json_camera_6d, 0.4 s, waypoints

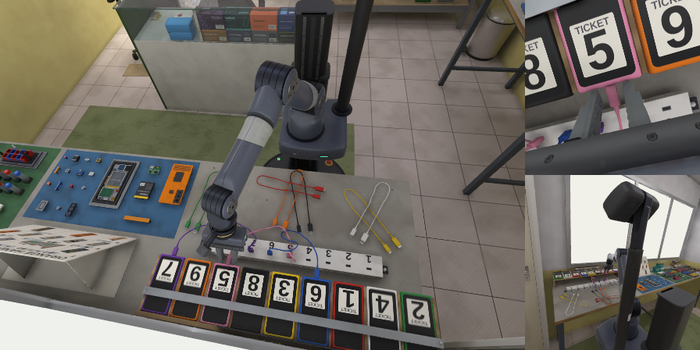R -98 240 803, 1 79 61, -98 -10 15, 28. Base. Camera 908, -8 -54 -84
{"arm": {"position": [-0.098, 0.240, 0.803], "rotation": [-0.185, 0.604, -0.776, -0.983, -0.103, 0.154], "gripper": 0.028}, "base": [0.000, 0.000, 0.000]}

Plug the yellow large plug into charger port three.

{"arm": {"position": [-0.099, 0.229, 0.795], "rotation": [-0.185, 0.601, -0.777, -0.983, -0.104, 0.154], "gripper": 0.028}, "base": [0.000, 0.000, 0.000]}
